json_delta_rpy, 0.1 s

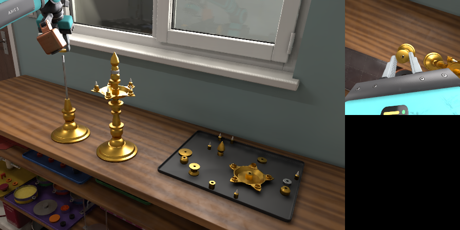R 542 -34 374, 39 7 -92, 17 -98 0, 33. Base. Camera -473 -572 622, 90 9 -42, 13 -99 6

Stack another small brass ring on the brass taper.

{"arm": {"grip": 0.00}}
